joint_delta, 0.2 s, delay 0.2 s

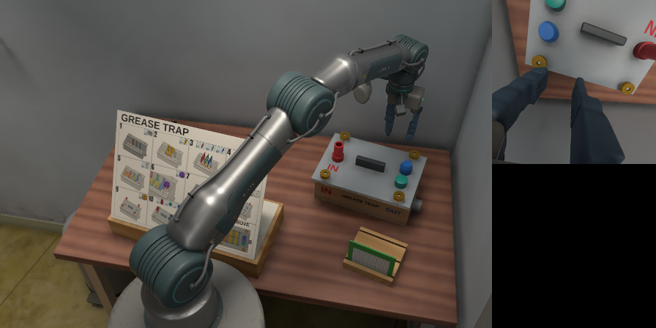R joints 59 57 49 1 74 -22, 410 -631 199, 1 0 -100, 61 80 1, 40. Torso joints 248. Base. Camera -573 -78 1197, 69 -10 -72, -20 -98 -6

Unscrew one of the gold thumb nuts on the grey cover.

R536561403495532616500 B500500500
